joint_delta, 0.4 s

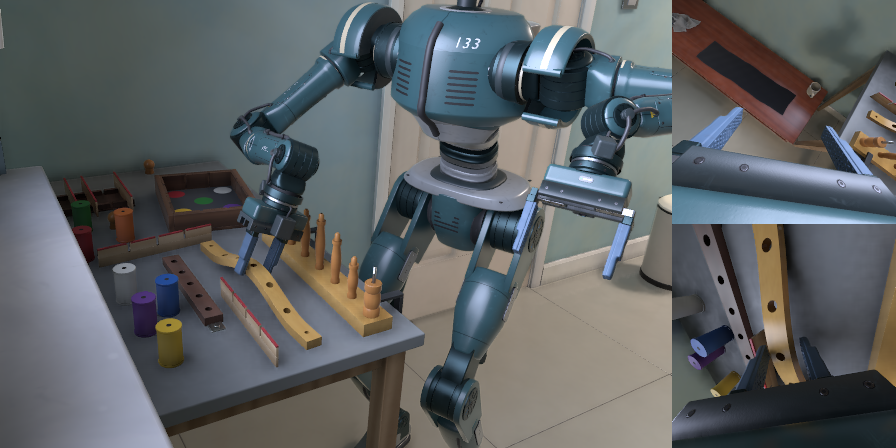R joints 50 22 -64 97 30 -95 -15, 512 -98 45, 39 -11 -91, -88 25 -41, 43. L joints 71 100 -74 135 60 -58 -129, 404 391 205, 63 6 -78, 9 -100 -1, 110. Torso joints 358. Base. Camera 1214 630 586, -72 -56 -41, -63 77 5

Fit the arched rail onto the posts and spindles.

R501500501501501498500457 B500500500
